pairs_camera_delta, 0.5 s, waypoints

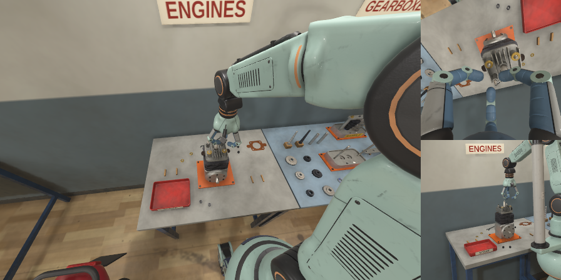R 57 8 568, 0 64 77, -75 -50 42, 30, tips 0 -23 133, 20 12 133, -20 12 133. Base. Head -8 50. Camera 744, 0 -64 -76

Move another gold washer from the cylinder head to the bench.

position x=+4 y=+41 z=+42 rotation rx=+0.0 ry=-0.6 rz=-0.8 grip=-1 thumb thumb_x=+0 thumb_y=+0 thumb_z=+0 index index_x=+0 index_y=+0 index_z=+0 middle middle_x=+0 middle_y=+0 middle_z=+0 | base forward=+0 left=+0 turn_left=+0.0
